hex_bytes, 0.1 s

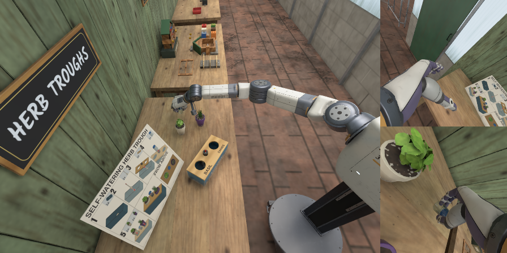R -130 801 827, -2 90 44, -100 -1 -5, 26, tips 15 25 124, 24 66 125, 7 67 125, -9 40 63, -21 40 57. L 220 545 -92, -78 39 50, 50 -11 86, 96, tips 15 12 123, 21 -106 124, 4 -106 125, -13 -107 122, -28 -104 102. Camera 859, -6 76 65, 100 8 0

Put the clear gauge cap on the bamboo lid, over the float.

7A66E57DB85B8098BBE12800800800800800800800800800800800800800800800800800800800800800000800800800800800800800800800800800800800800800
